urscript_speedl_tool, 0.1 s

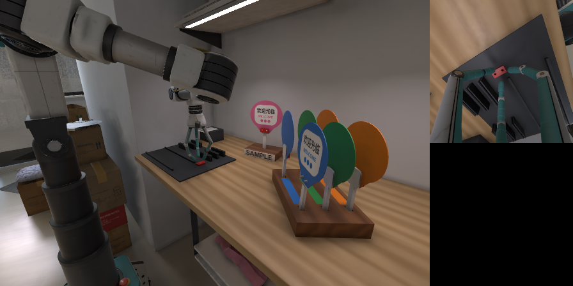R -87 340 847, 0 100 1, -93 0 35, 35, tips 0 -24 199, 21 12 199, -20 12 200. Base. Camera 1209, -1 31 95, 100 4 0

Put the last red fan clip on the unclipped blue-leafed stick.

speedl(in_tool([-0.001, -0.002, 0.057, 0.00, 0.00, 0.00]), a=5)
rq_move(204)
set_thumb([0.000, 0.000, 0.000])
set_index([0.000, 0.000, 0.000])
set_middle([0.000, 0.000, 0.000])
set_base([0.000, 0.000, 0.00])
